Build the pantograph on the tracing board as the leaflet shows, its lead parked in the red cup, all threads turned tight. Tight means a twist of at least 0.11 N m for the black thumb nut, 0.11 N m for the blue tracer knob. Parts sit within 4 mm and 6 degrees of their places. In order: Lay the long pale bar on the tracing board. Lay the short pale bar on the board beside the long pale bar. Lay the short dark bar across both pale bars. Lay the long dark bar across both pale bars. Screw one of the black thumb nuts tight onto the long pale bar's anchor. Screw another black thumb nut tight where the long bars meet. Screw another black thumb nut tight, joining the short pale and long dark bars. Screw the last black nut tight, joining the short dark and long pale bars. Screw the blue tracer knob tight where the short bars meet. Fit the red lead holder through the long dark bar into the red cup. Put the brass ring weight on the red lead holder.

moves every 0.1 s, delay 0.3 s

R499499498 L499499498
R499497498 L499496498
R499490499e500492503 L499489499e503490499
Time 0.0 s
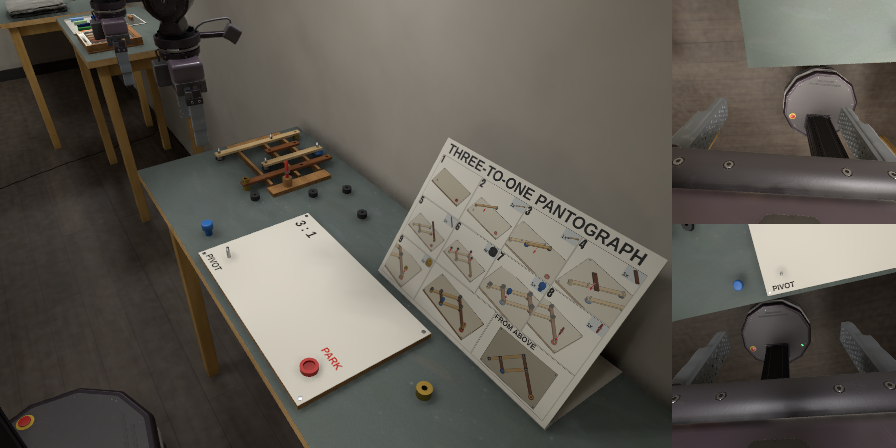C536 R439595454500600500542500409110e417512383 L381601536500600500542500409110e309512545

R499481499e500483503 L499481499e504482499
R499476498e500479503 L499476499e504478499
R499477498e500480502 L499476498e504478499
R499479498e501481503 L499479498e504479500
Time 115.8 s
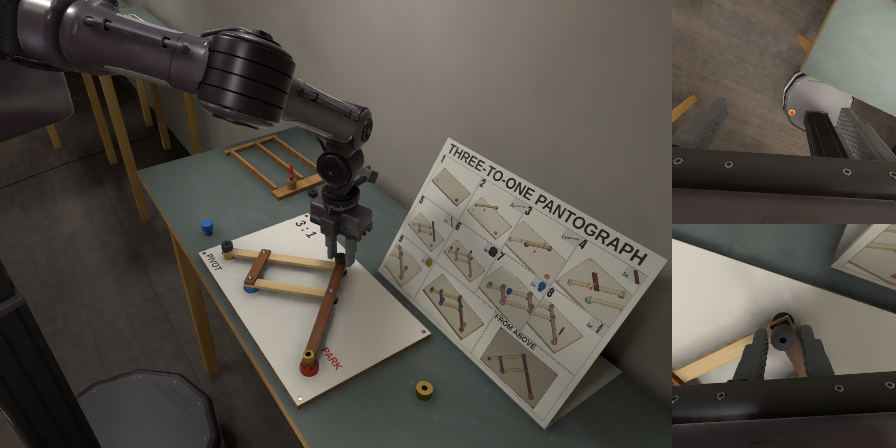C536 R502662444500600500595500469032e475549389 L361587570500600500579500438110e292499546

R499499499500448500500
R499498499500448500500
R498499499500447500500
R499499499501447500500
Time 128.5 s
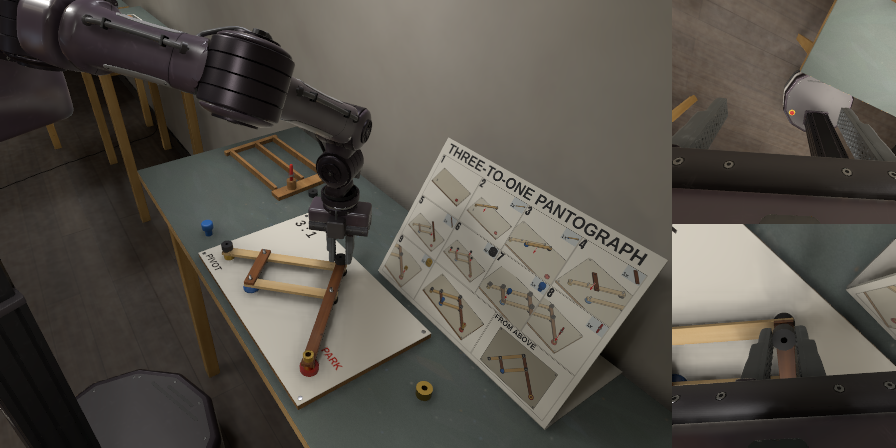C536 R502662444500600500596500474022e475549389 L360588570500600500579500438110e292499546

R500500500500515500500
R500500500500517500500
R500500500500514500500
R500500500500509500500
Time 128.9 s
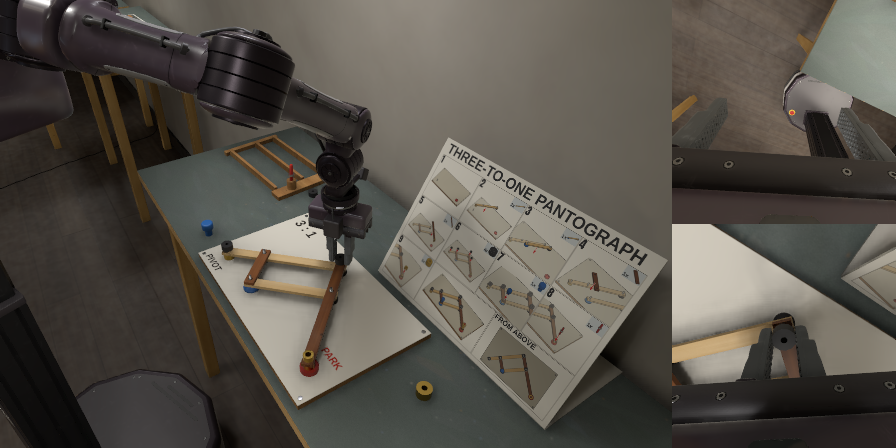C536 R502662444500600500590500457022e475549389 L360588570500600500579500438110e292499546

R500500500501507500500
R499500500501507500500
R499500500500507499500
R499500500500507500500
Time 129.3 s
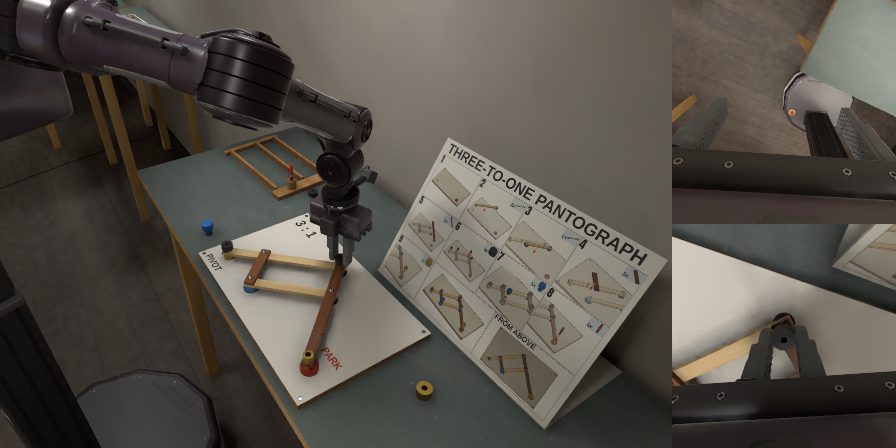C536 R502662444500600499581500441022e475550389 L360588570500600500579500438110e292499546

R499499500500507500500
R499499500500507500500
R500499500500507500500e502498504
R500499500500506499500
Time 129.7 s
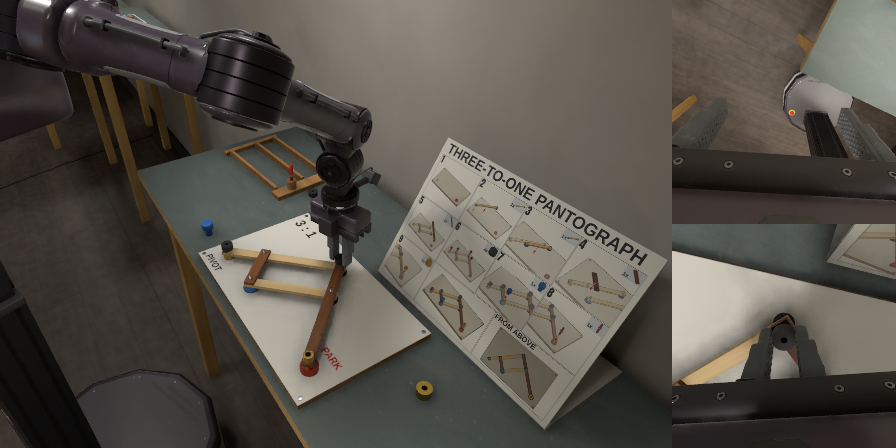C536 R502662444500600500575500433022e475550389 L360588570500600500579500438110e292499546

R500499500501506499500
R500499499501508500500
R499499500500500500500
R499499500
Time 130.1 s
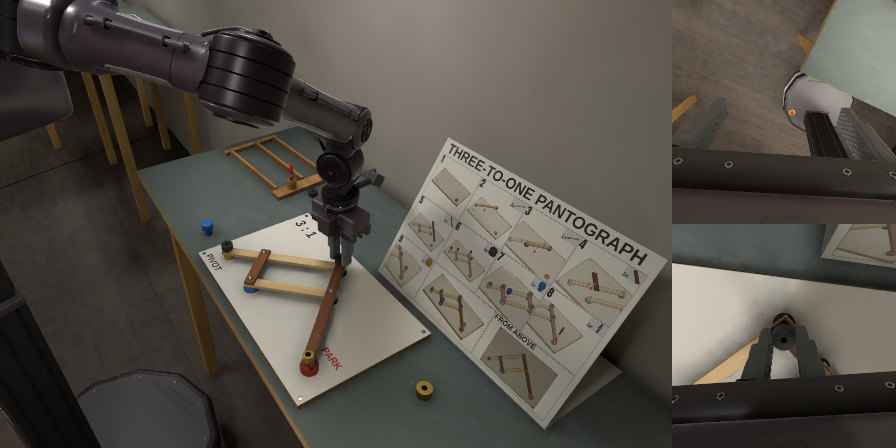C536 R502662444500600500568500426022e475549389 L360588570500600500579500438110e292499546

hold
hold
hold
R499499499500508500500
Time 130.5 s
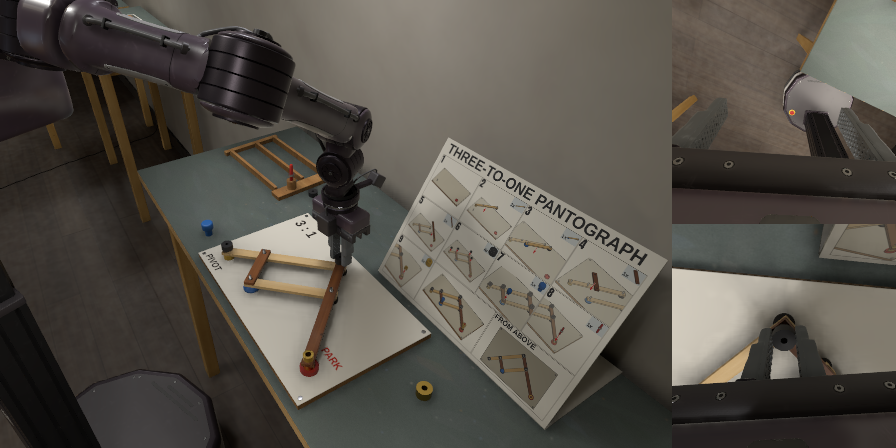C536 R502662444500600500567500426022e475549389 L361588570500600500579500438110e292499546

R499499499500517500500
R499499500500518500500
R499499501500514500518
hold
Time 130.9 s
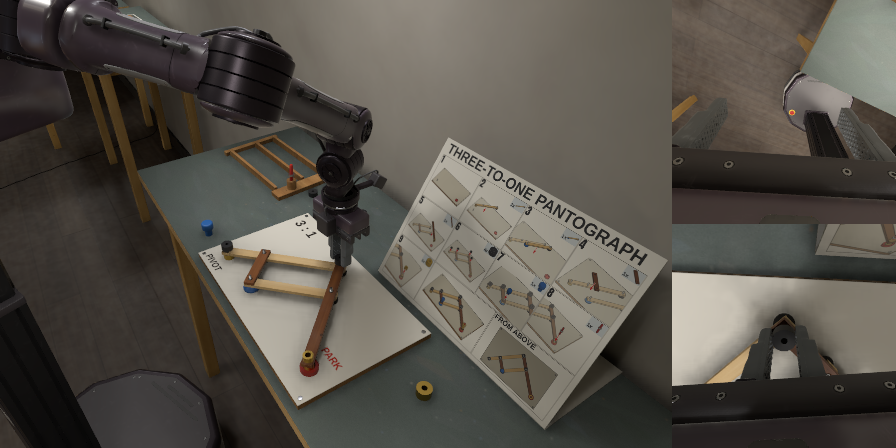C536 R502662443500600500558500419023e475549389 L360587570500600500579500438110e292499546

hold
hold
hold
hold
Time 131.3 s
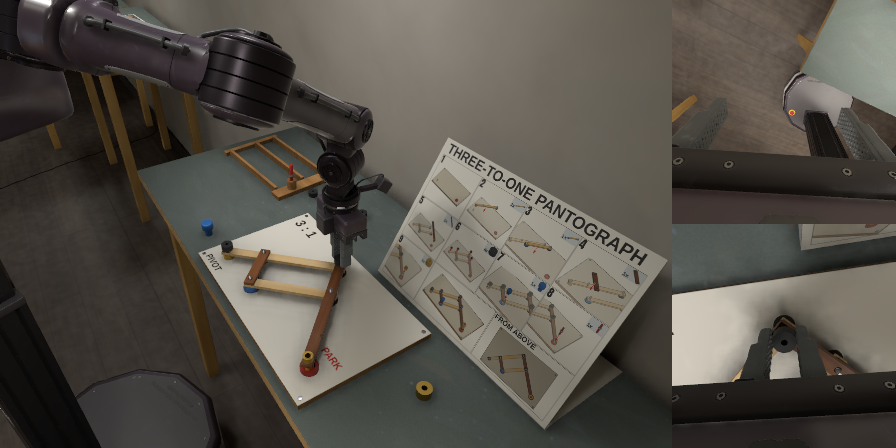C536 R502662444500600500549500413034e475550389 L361588570500600500579500438110e292499546

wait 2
R499489499
R498479502500498499500
R496475513500489499500
R493478526500479500500
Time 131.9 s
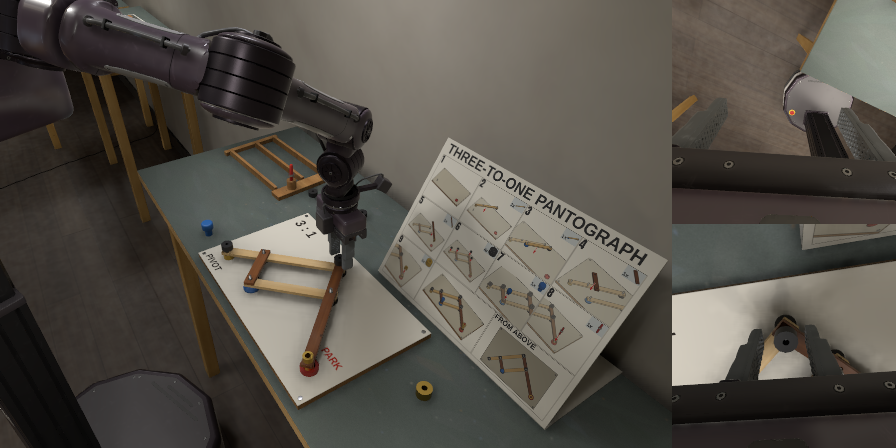C536 R502662444500600500548500412041e475549388 L360588570500600500579500438110e292499546

R490485537500471500500
R489493544499465500500
R489498546499463500500e513505542
R489501546500463500500
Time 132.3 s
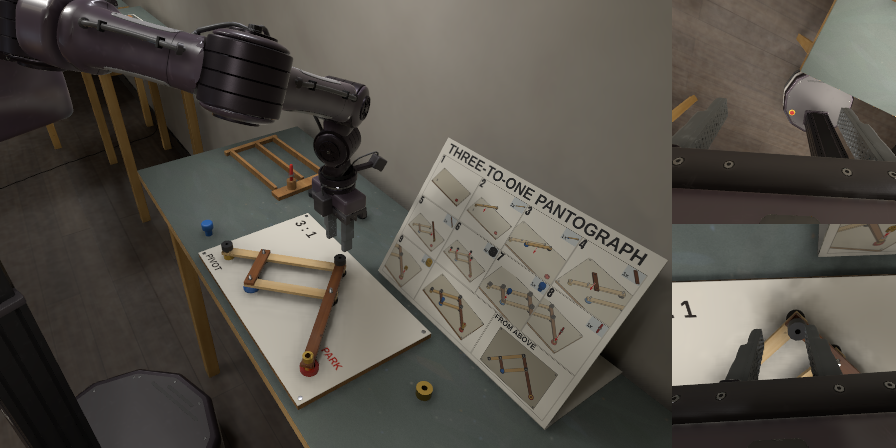C536 R500652451500600500566500425041e476549392 L360587570500600500579500438110e292499546

R489501546500463500500
R488501544500463500500
R489501545501463500500
R489502545500463500500
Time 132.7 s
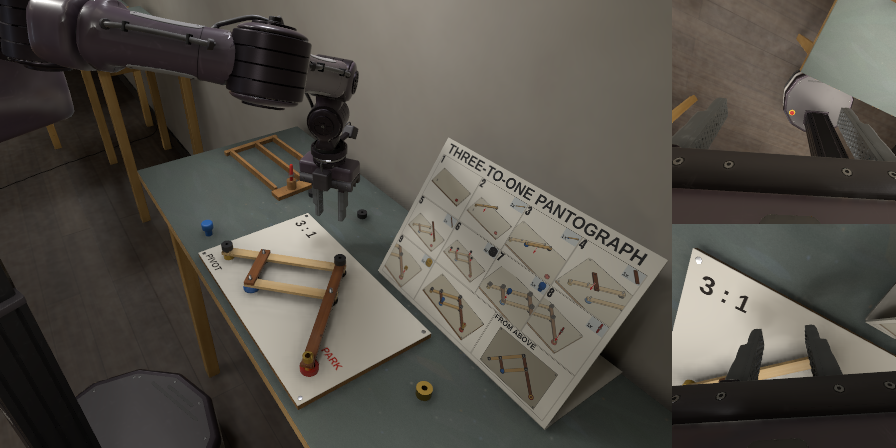C536 R496652472500600499596500472041e481551409 L361588570500600500579500438110e292500546

R488502546500463500500
R489502546500463500500e493499549
R489503545500463500500e489498548
R489505543501464499500e487500549
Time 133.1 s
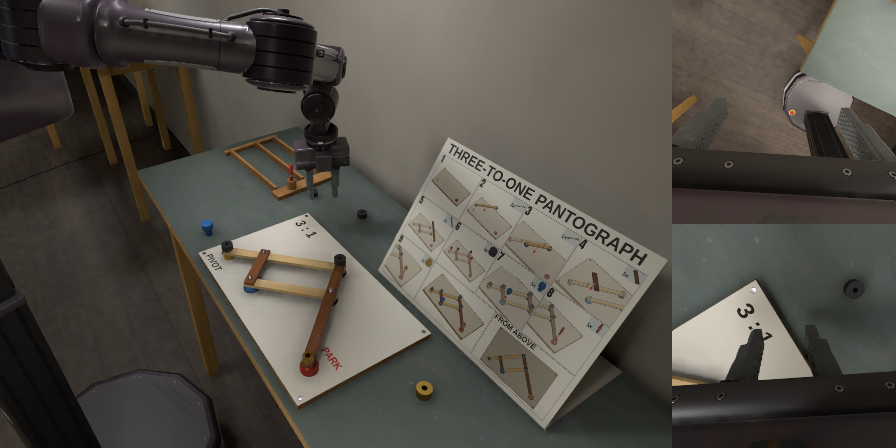C536 R491653495500600499594500535041e481553428 L360588570500600500579500438110e291500545

R491508536501469499500
R493510527500476500500
R496511515500486500500
R498511505501494500500
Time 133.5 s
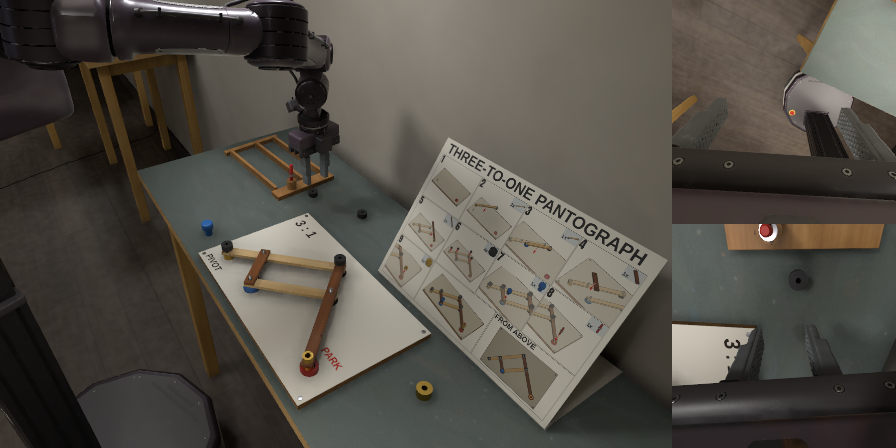C536 R487656514500600500563500577041e476552448 L360588570500600500579500438110e291500545

R500509500
R500505498
hold
R499500499
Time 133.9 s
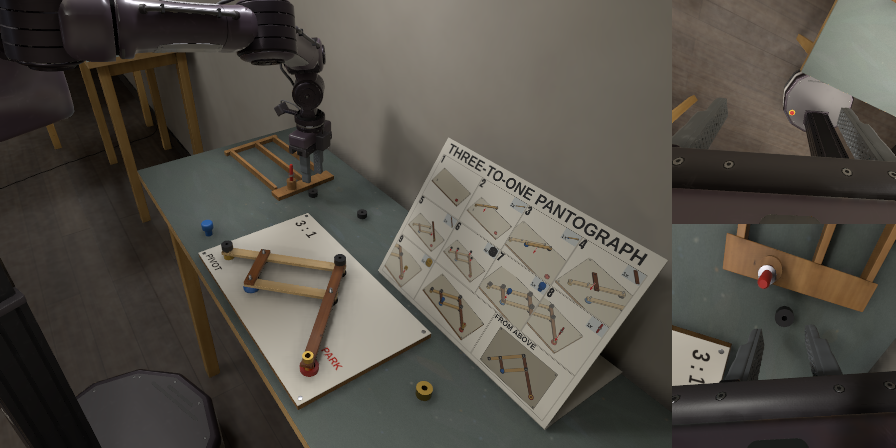C536 R486660518500600500552500585041e472555454 L360588570500600500579500438110e291500545

hold
hold
hold
hold
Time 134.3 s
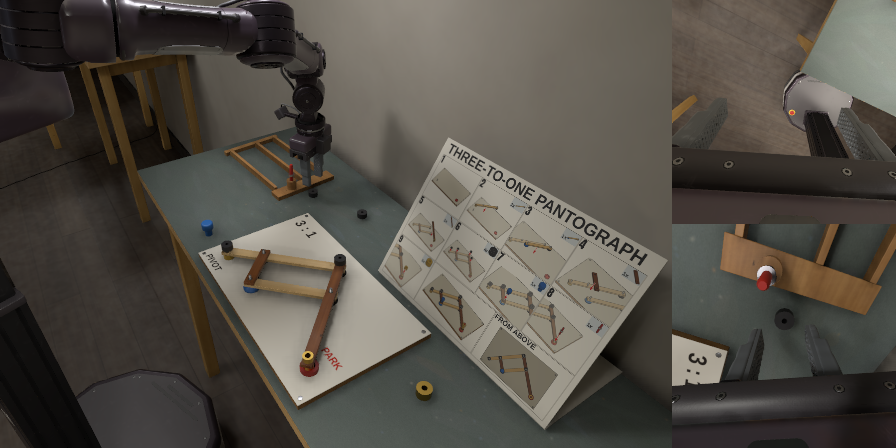C536 R486661518500600500552500585041e472555454 L360588570500600500579500438110e291500545

R500499498
R500499497
hold
hold
hold
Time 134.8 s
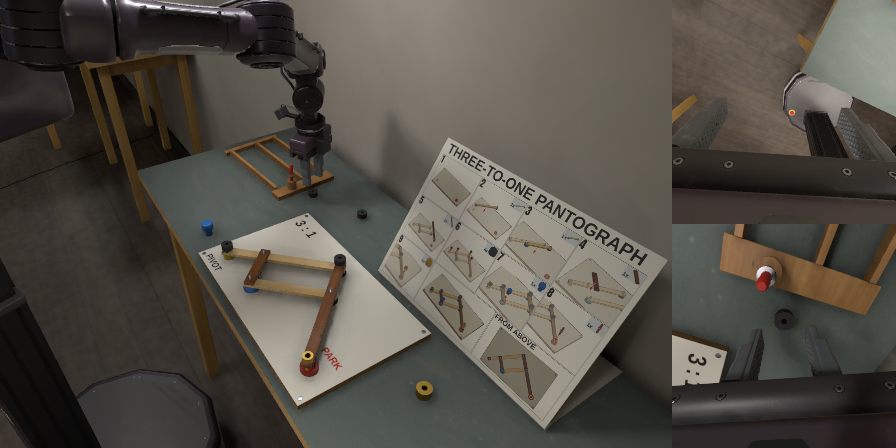C536 R486661518500600500552500585041e473555454 L360588570500600500579500438110e291500545

R499505500
R499512500
R498518500
R498519500
R499516499
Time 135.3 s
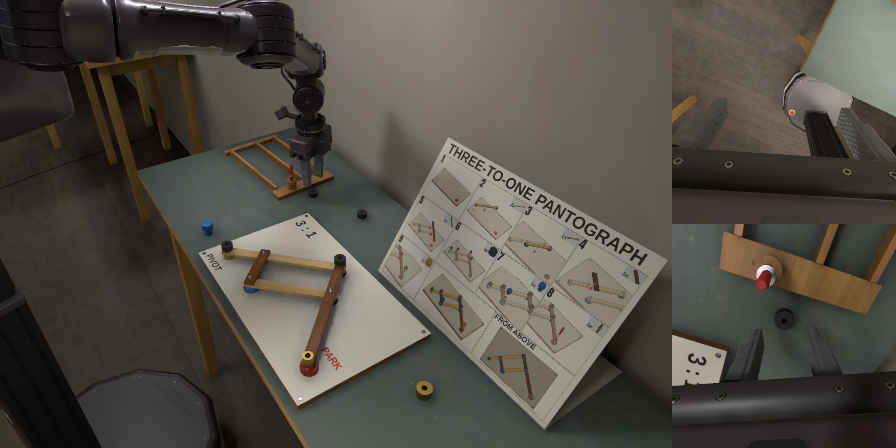C536 R486663518500600500553500585041e472557455 L360588570500600500579500438110e291500545

R500511499
R500507498
R499503498500500500500
hold
